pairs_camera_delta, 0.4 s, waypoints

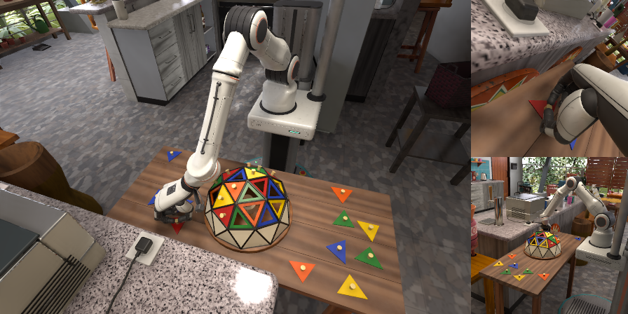R -220 241 883, 4 73 69, -100 7 -2, 0, tips 24 49 154, 26 80 156, 9 62 102, -14 57 91, -30 56 83. Base. Camera 789, -4 -71 -70

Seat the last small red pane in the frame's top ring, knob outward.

position x=+1 y=-26 z=-25 rotation rx=+0.2 ry=-0.8 rz=-0.6 thumb thumb_x=+1 thumb_y=+5 thumb_z=-1 index index_x=+1 index_y=-4 index_z=-2 middle middle_x=+0 middle_y=+0 middle_z=-7 ring ring_x=+0 ring_y=+0 ring_z=-6 little little_x=+1 little_y=+1 little_z=-5 | base forward=+0 left=+0 turn_left=+0.0
